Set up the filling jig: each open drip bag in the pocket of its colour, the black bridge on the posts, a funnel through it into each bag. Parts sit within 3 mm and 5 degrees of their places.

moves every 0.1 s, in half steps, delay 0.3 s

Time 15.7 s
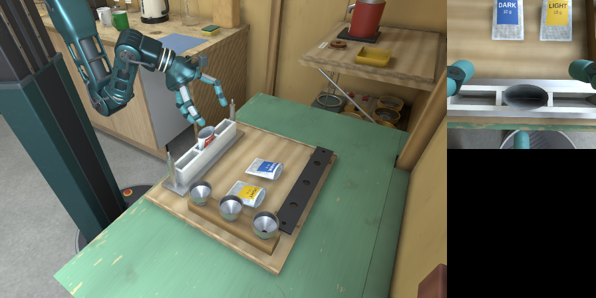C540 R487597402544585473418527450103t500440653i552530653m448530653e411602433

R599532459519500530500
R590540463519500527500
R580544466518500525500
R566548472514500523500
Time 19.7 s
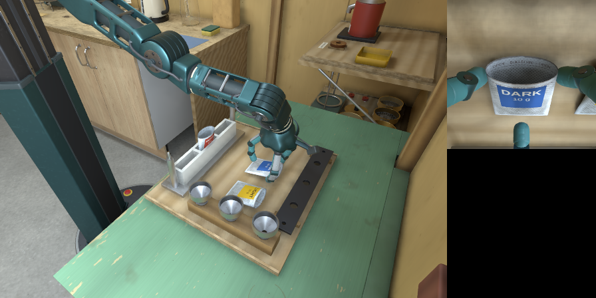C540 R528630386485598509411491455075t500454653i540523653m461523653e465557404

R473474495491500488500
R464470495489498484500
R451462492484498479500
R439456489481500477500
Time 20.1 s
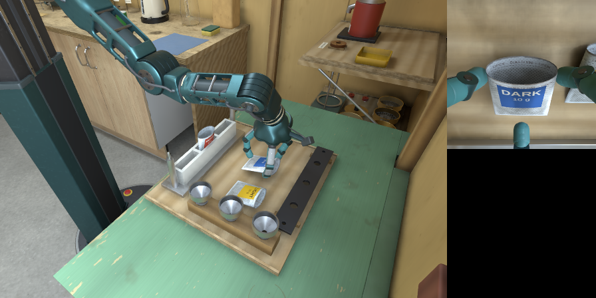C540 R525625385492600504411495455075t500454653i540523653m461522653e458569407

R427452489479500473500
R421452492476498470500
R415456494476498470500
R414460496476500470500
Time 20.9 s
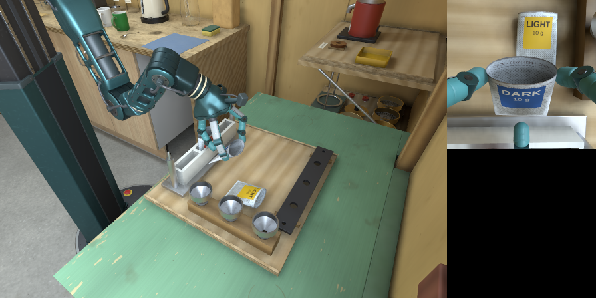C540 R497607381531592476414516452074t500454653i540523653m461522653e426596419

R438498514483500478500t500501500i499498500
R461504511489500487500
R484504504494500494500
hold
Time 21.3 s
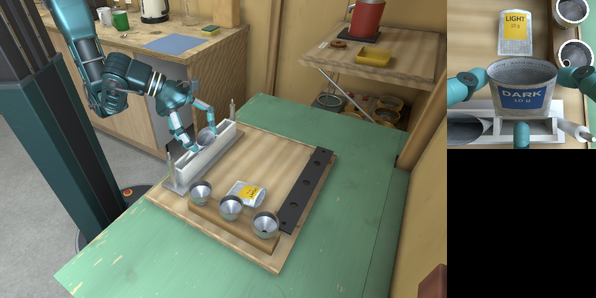C540 R480603382549579463419526448074t500455652i540523652m461522653e406603433

R501502498
hold
R499510502t500502500i498498500m501499499
R494530506499502502500i498498500
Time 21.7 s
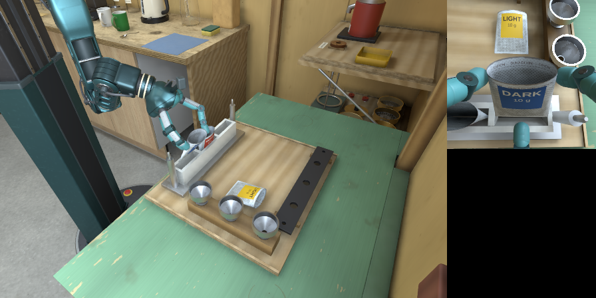C540 R476604383552575460420528447074t500455652i540523652m461522653e400603440

R489540510498502503500i498498500
R482528515i498498500
R475512518497500501500i498498500
R475506518i499498500
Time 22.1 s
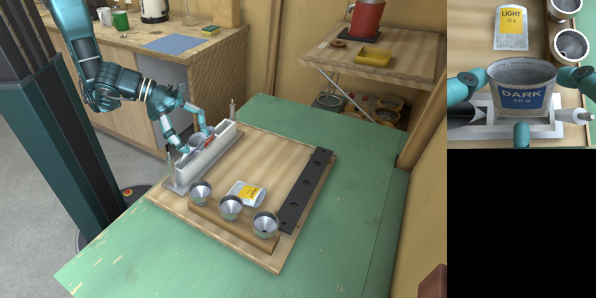C540 R476608384551575459419526447073t500455652i540523652m462522652e398603442

R479508516500500500500
R484518511
R489526507
R493524503
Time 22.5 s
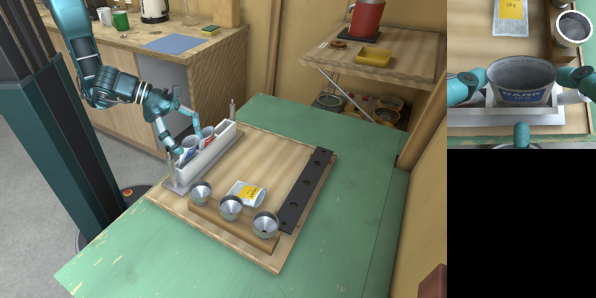C540 R471611387551575458419525447073t500455652i540523652m462522652e394603449

R496516502
R499508502
hold
hold
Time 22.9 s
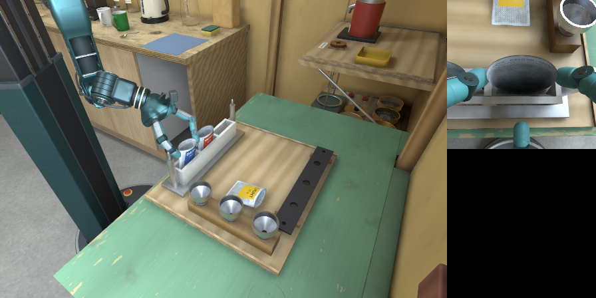C540 R469615388551575458419525447072t500456652i540523652m462522652e391602453

R496502502
R491502507t500501500i499499500
R483498513t500499500i501500500
R479492516i501501500m499501500
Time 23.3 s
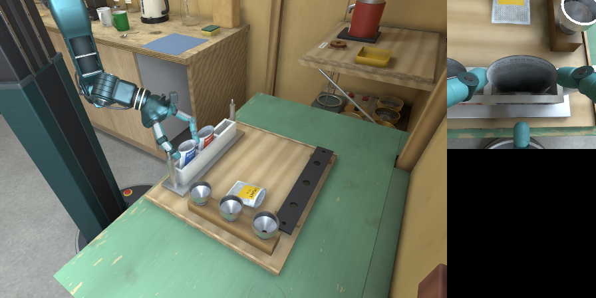C540 R469616389551575458419525447072t500456652i540523652m462522652e390602454

R486482512t500495500i504502500m496503500
R495474504t500490500i508505500m491505500
R500466500t500486500i512507500m487508501
R502460497502500501500i509505500
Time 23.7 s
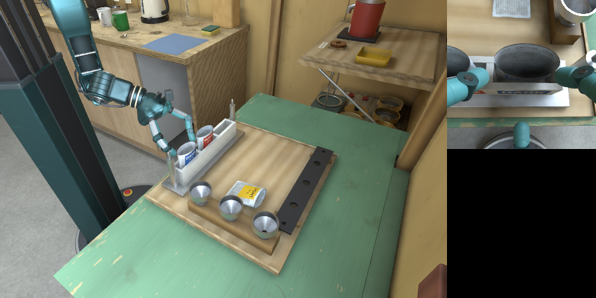C540 R465615391551575458419525447074t500455652i540523653m462522652e389601457

R512460491508500510500
R525462485515500518500
R541464473522500525500
R554466464525500529500
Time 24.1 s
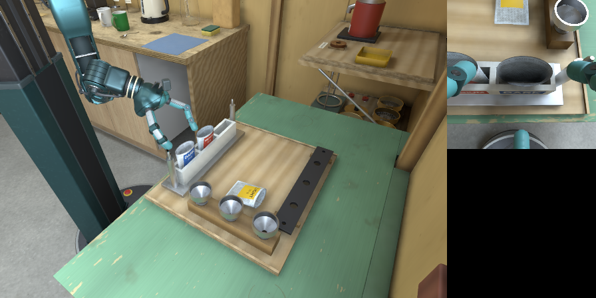C540 R465608391550576459419525447101t500441652i551529653m449529653e390602455

R563470461526502531500
R569474458526502531500
R576478454524502530500
R582486451524500530500
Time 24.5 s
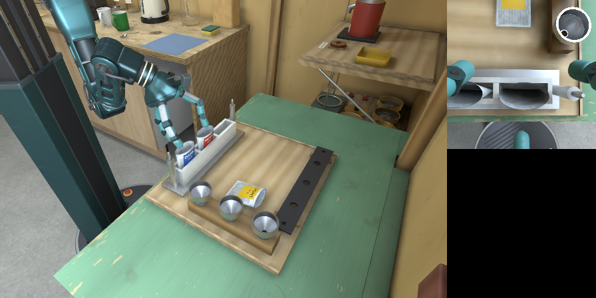C540 R474601386534589472415517451103t500440652i552530653m448530653e408602431

R587496447523500528500
R588508445521502524500
R582526449517502522500
R576542454515500518500
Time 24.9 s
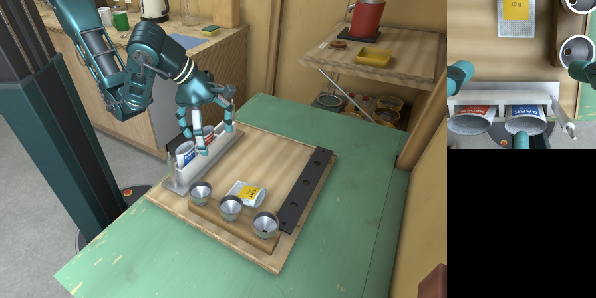C540 R490598377512599489411505454103t500440652i552530653m448530653e431590409

R563556461512500514500
R552572468510500511500
R539580474507500509500
R524572484502500504500
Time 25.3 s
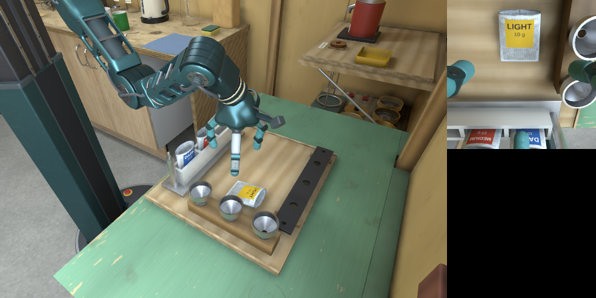C540 R506604367495600502411496455103t500440652i552530653m448530653e447574398

R512556491502500501500
R503532495
hold
hold
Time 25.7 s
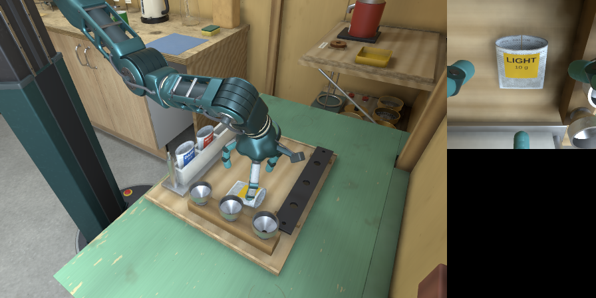C540 R513619363487599508411492454103t500440652i552530653m448530653e454563394

hold
R500530500498502499500t500505500i497498500m502499500
R501556498t500506500i496498500m504498500
R500554500i496498500
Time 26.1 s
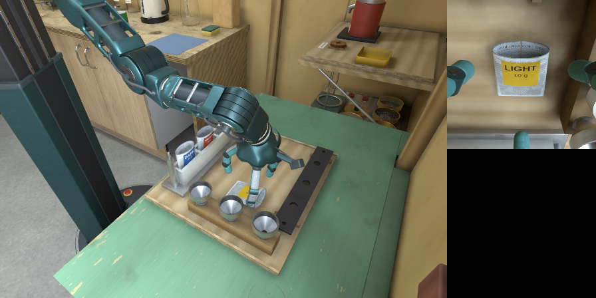C540 R513621362488599508411493454103t500440652i552530653m448530653e455561393

R501532498i496498500m504498500
R500516500i497498500m504498500
R500508500t500499500i498499500m502499500
Rt500501500i498499500m502499500
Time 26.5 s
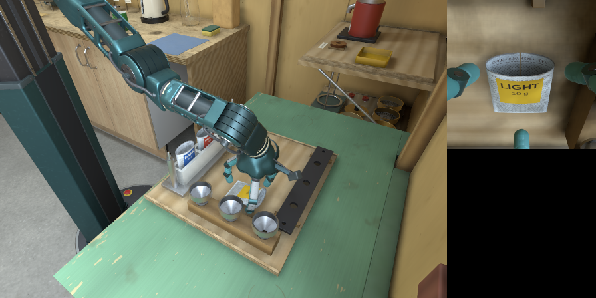C540 R513630362488599507411493455094t500446652i548528653m451528653e455561393

Rt500502500i499500500
Ri498499500m502499500
Ri499500500m501500500
Rt500503500i498499500m502499500
Rt500505500i496498500m504498500
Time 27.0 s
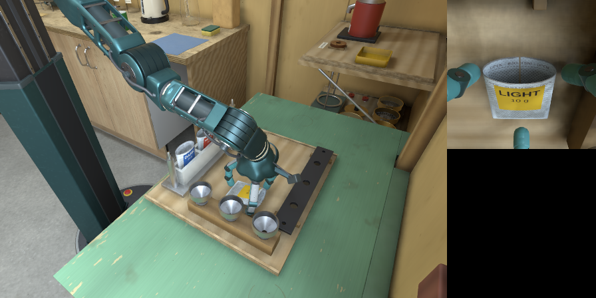C540 R513632362488599507411493455089t500447652i545526653m454526653e455560392

Rt500505500
Rt500505500i496498500m504498500
Rt500504500i496498500m504497500
Rt500501500i498499500m502499500
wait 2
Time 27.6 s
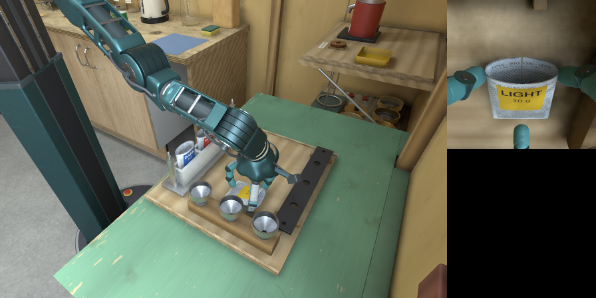C540 R513632362488599507411493455079t500453652i542524653m459524653e455560392

Rt500502500i497498500m501499500
hold
R500498500
R500490500
R501482503
R501478514497500493500
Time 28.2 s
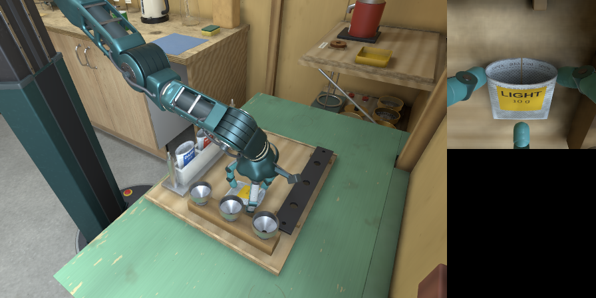C540 R513632362488599507411493455075t500454653i540523653m461522653e455560392

R501474529493500489500
R499472537492500486500
R499468548490500482500
R498464562487500478500
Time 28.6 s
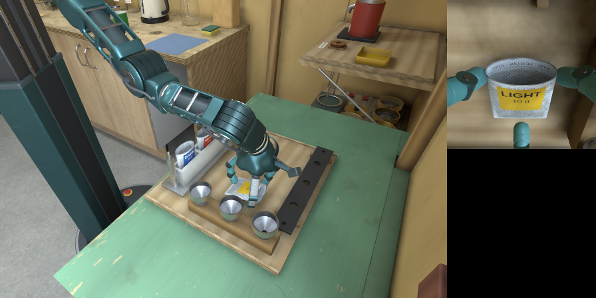C540 R514628364491599506411495455074t500454653i540523653m461522653e454564394

R498460573484500476500
R496456581483502474500
R492456591482502471500
R489456593482500468500
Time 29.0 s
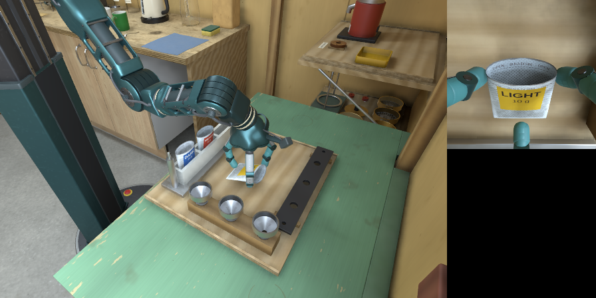C540 R514620375506600497411504455074t500454653i540523653m461522653e445580405

R484460593482500468500i499499499m500500499
R479464594480500467500
R473470593482502468500t500502500
R464478588481502470500i499499500
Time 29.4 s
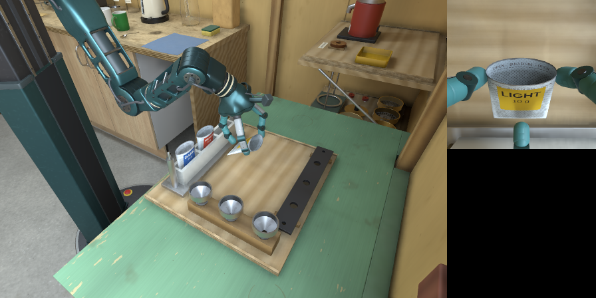C540 R512611393527595484413517454074t500454653i539523653m461522653e434593420

R457486577484500472500i499499500
R458496554487500478500i499498500
R467504532490500485500i499498500
R483504513i499498500
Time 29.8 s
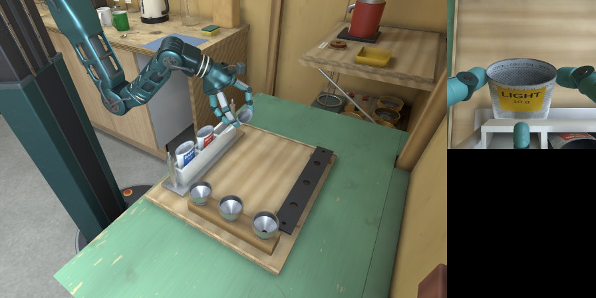C540 R506605412547583471418530452074t500455653i540523652m462522652e417601435

Ri499498500
Ri499498500
Ri499498500
R499506502i499498500
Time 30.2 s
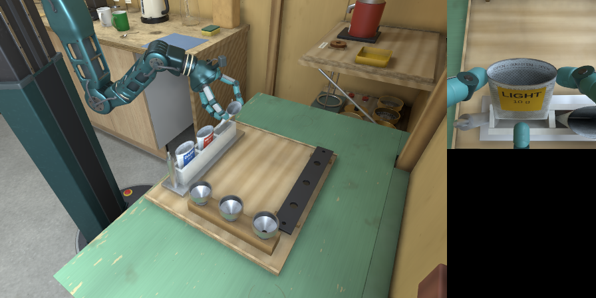C540 R500605418555576466421535450074t500455653i540523652m462522652e401603441

R492526505500498500500i499498500
R485538510
R478528513
R475508515501500498500
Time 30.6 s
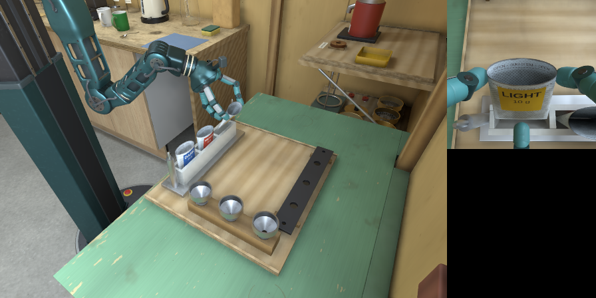C540 R501606418555577466421535450074t500455653i540523652m462522652e401603441

R478500513503500499500
R484502511
R487504511501500503500
R486508508
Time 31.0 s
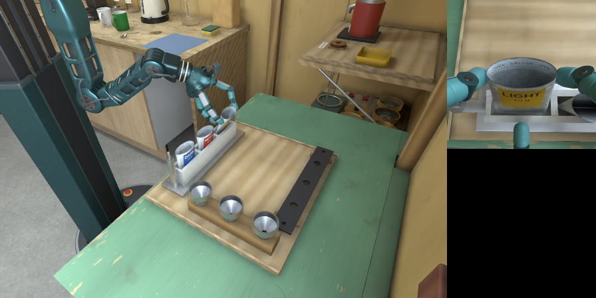C540 R496610421556576467421536450074t500455653i540523652m462522652e394603443

R489516507
R491522507
R492526505
R495520504
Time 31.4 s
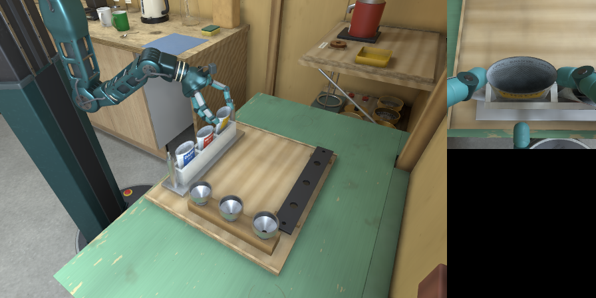C540 R493612422555577468421535450074t500455653i540523652m462522652e390603443

R497510501t500502499i498498500m501499500
R500504500i498498500
Ri498498500
R500500500i498498500
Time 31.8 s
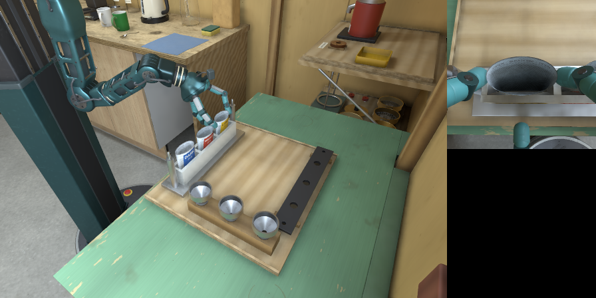C540 R492616424555577468421535450073t500455653i540523652m462522652e386602444

R497500501t500501500i499499500
R493500503t500501500i500499500
R489500507t500499500i501500500m499501500
R483498513t500498500i502501500m498501500
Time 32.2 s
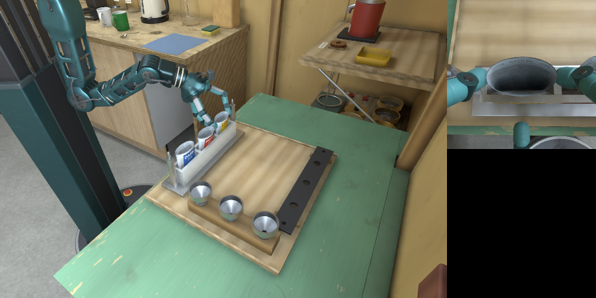C540 R492616423555577468421535450072t500455652i539523653m462522652e386602444

R480492514t500497500i502501500m497502500
R487482511t500495500i504502500m495503500
R495472504t500490500i509505500m490506500
R500464500t500491500
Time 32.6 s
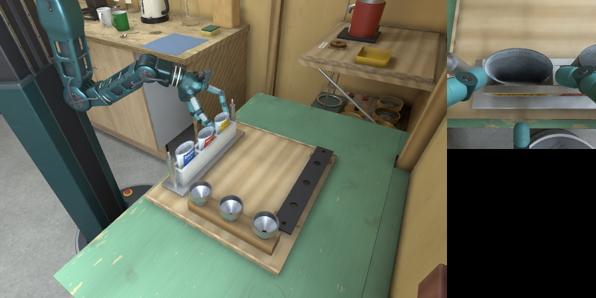C540 R489616425555577468421535450075t500454652i540523653m461522652e383602444

R505456496502500504500
R514446485508500514500
R526442469514500523500
R545454443518500529500
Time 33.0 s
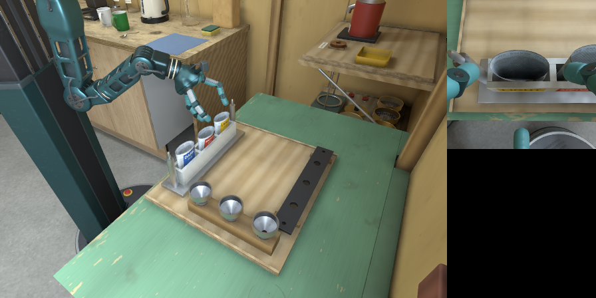C540 R488610426554578468421535450094t500444652i548528653m452528652e383602443

R562472423518500532500
R569490411517500531500
R569502408515500530500
R568514410514500527500
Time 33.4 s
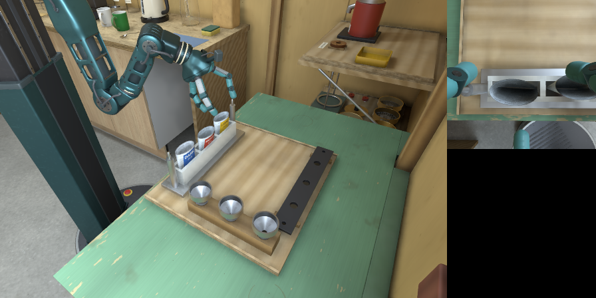C540 R494600418541588476416526453097t500443652i549528653m451528652e409603439

R567522412514500523500
R567530414512500519500
R566536416510498518500
R566544416508498514500
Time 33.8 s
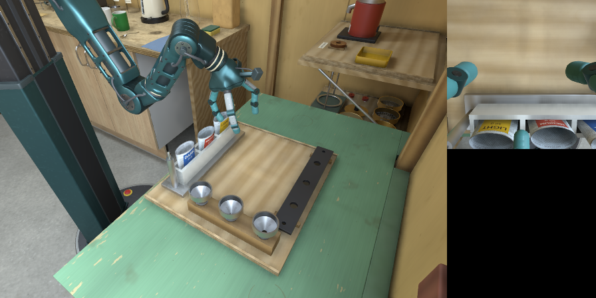C540 R509602399521597487412513455097t500443652i549529653m451528652e435593423

R562548423506500510500
R553550434505502508500
R545548443502500504500
R535548456501500503500
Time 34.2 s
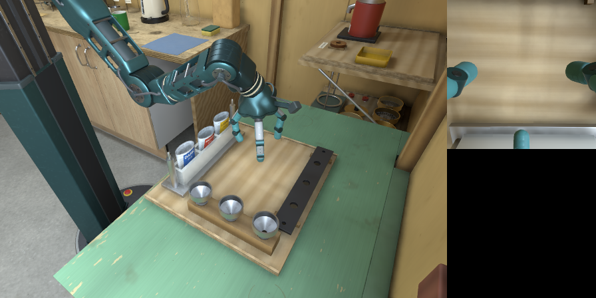C540 R522610381508600495411505455097t500443652i549529653m451528652e449580410

R526546469
R515534483500500500500
R506516494
R503504499498500499500
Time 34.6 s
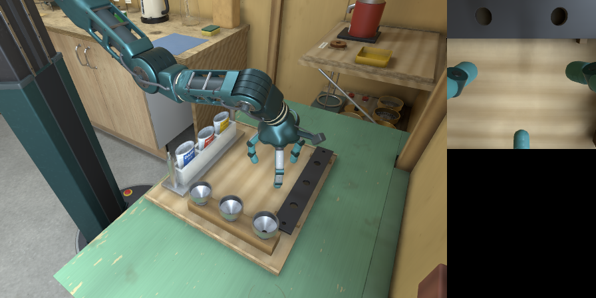C540 R531619370503600499411502455097t500443652i549529653m451528652e458565401

hold
hold
hold
B502500500
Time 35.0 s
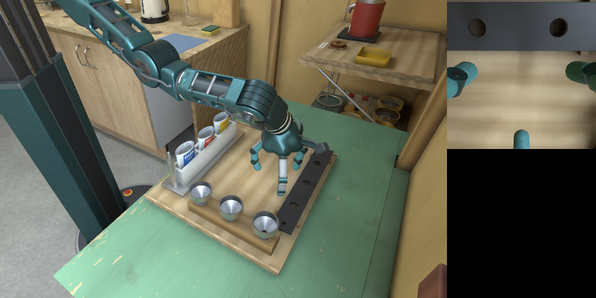C540 R532622369503600498411502455097t500443652i549529653m451528652e460560399

B511500500
B526500500
B541500501
B547500502
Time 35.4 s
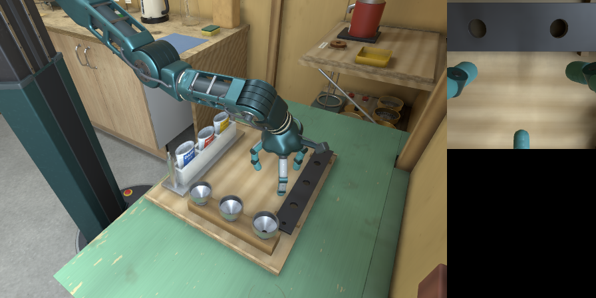C540 R532622369503600498411502455097t500443652i549529653m451528652e460561399

B543500502
B530500502
hold
hold
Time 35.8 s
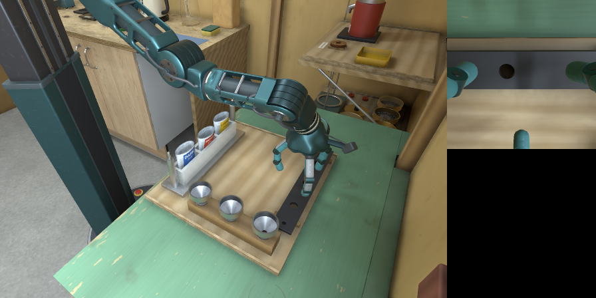C540 R550623368503600498410501456097t500443652i549529653m451528652e475561399

hold
hold
hold
hold
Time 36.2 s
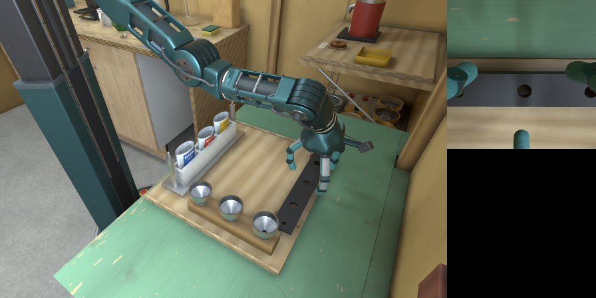C540 R554622369503600498411502455097t500443652i549529653m451528652e483561399

hold
hold
hold
hold
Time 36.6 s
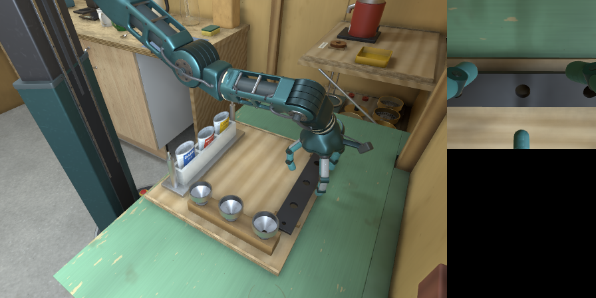C540 R555623369503600498411501455097t500443652i549529653m451528652e482561399

R503506499t500501501m501499501
R500530500t500507501i495497500m506497501
R498552499t500512500i490494500m511494500
R498548499t500511500i490494500m510494500
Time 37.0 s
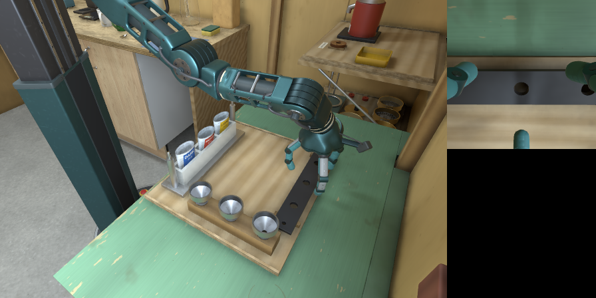C540 R554623369503600498411502455097t500443652i549529653m451528652e482561399

R501528498t500511500i490494500m510494500
Rt500503499i497498499m503498499
Rt500507498i491495498m509495498
Rt500511497i486492496m515491496
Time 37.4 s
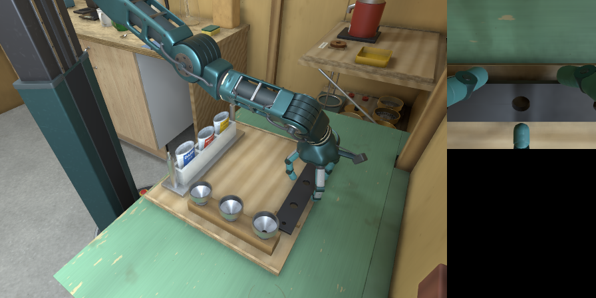C540 R554631368503600498411501455075t500455653i540523653m461523653e484557398

Rt500513497i484491496m518490495
hold
R499500502
Ri490494497
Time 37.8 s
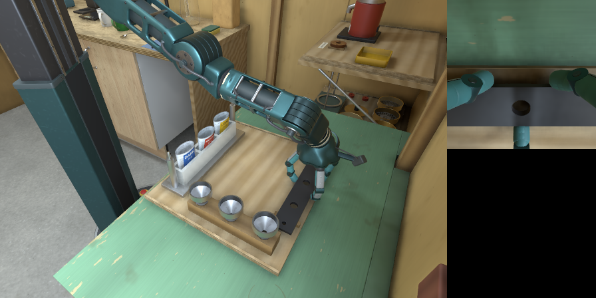C540 R554632368503600498411502455063t500461651i533519651m463521652e485556397

Rt500507499i491495498m516491496
R500500500t500506499i492496498m515491497
Rt500505499i493496498m514492497
Rt500504499i494497498m513492497
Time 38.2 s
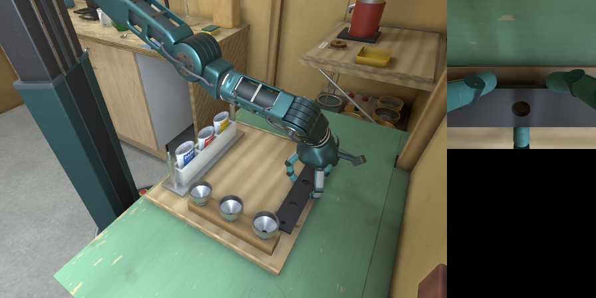C540 R554632369503600498411502455061t500463651i532518651m463522652e484557398

Rt500502499i496498499m511494498
R500492500i497498499e501490498
R500480500e501476498
R501462498t500505499i493496498m514492497e500464500
R500450500t500507499i490495498m517490496e496466502
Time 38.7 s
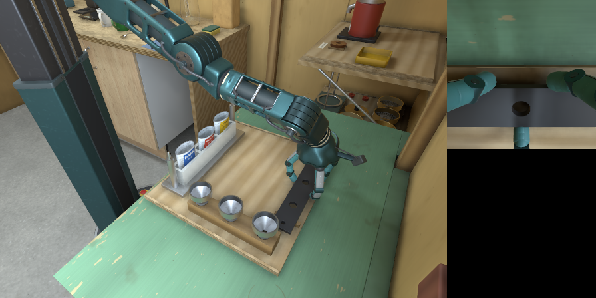C540 R554632369503600498411502455062t500462651i532519651m462522652e484556398

R499442502t500508498i490494497e495470504
R499446502t500507499i491495498e496466502
R500454500t500505499i493496498m515491496e500460500
R500460500t500504499i495497499m514492497e500458500
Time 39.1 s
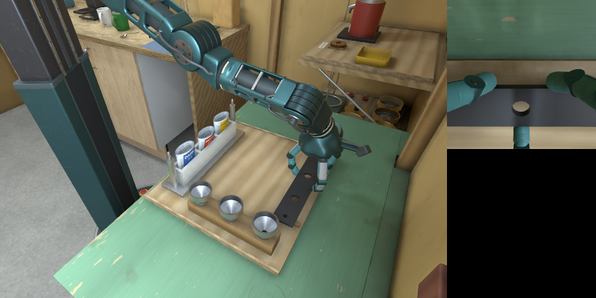C540 R554624368503600498411502455061t500463651i531518651m462522652e484550398

R500460500t500502499i496498499m513493497e500458500
R500458500t500501500i498499500m510494498e500458500
R499458502t500501500i499499500m509495498e500458500
R499456502e500456500
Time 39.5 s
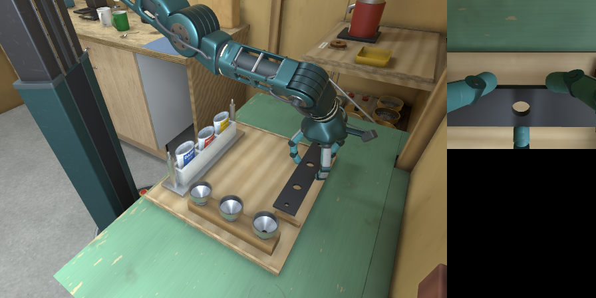C540 R554614368503600498411502455061t500464651i531518651m462522653e484543398

R499460502t500501499i499499499e501452498
R500468500e505442496
R500484500e505460496
Rt500503500i495497499m512493498e504486498
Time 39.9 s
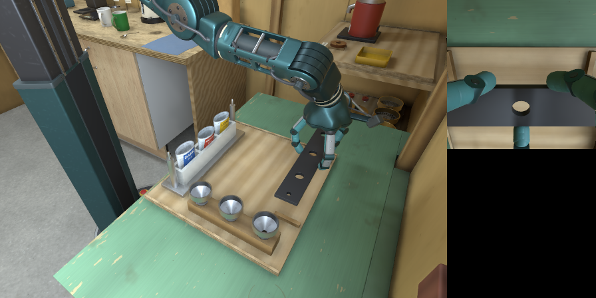C540 R554605369503600498411502455062t500463652i532519652m462522653e484534398

Rt500507498i490494497m517490495
Rt500508498m518490495
Rt500506499i492495498m516491496
Rt500504500i495497499m514492497
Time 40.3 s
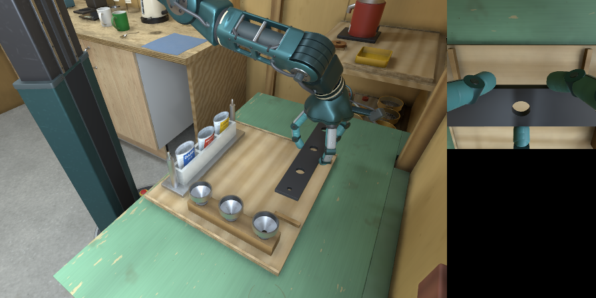C540 R554603369503600498411502455062t500463651i532518651m462522653e484526398

R491496504t500502500i496498499m513493497
R474496512t500501500i498499500m511494498
R460496520t500500499i499500500m509495498
R446492528t500499500i501500500m507496499
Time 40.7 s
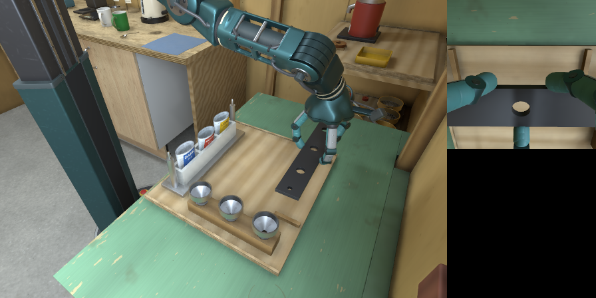C540 R554602369503600498411502455061t500464652i531518651m462522653e484526398

R434490533t500499500
R422490537t500502500i497498499m510494498
R415486540501500503500t500506499i493496498m515492497
R409486544t500507498i492495498m516491496
